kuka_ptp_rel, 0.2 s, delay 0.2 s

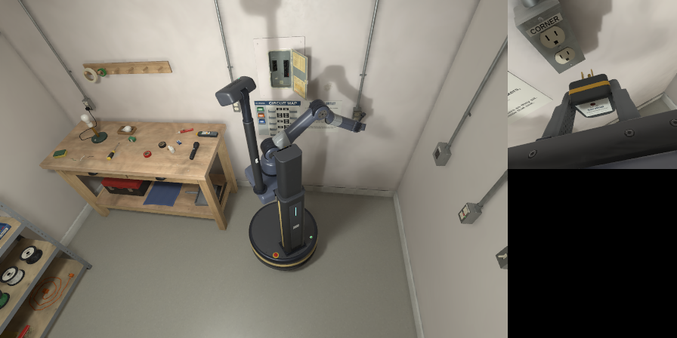R joints 99 62 62 71 38 -99, 79 -703 991, 49 -62 -61, -79 -62 0, 45. Torso joints 588. Base. Camera -1055 471 2306, 65 -20 -74, -42 -90 -13

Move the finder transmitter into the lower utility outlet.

PTP_REL {A1 -2.71, A2 -4.04, A3 5.60, A4 4.87, A5 -14.19, A6 4.02}
GRIP(35.9)
